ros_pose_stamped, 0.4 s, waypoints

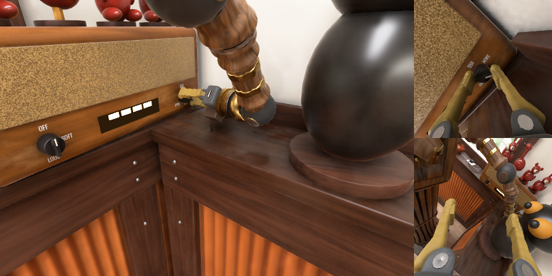R 402 -56 267, -30 87 -39, 86 43 29, 100. L 607 462 49, 9 99 -6, 79 -11 -60, 32. Camera 166 56 214, 71 56 -43, 62 -79 -1
right_pose: {position: {x: 0.4019, y: -0.0561, z: 0.2671}, orientation: {x: -0.369, y: -0.747, z: -0.387, w: 0.395}}
right_gripper: {position: 0.1000}
left_pose: {position: {x: 0.6069, y: 0.4619, z: 0.0493}, orientation: {x: -0.667, y: -0.295, z: -0.331, w: 0.599}}
left_gripper: {position: 0.0317}

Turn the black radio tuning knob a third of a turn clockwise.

right_pose: {position: {x: 0.4011, y: -0.0555, z: 0.2674}, orientation: {x: -0.369, y: -0.748, z: -0.387, w: 0.394}}
left_pose: {position: {x: 0.6080, y: 0.4619, z: 0.0502}, orientation: {x: -0.671, y: -0.298, z: -0.331, w: 0.593}}
left_gripper: {position: 0.0479}
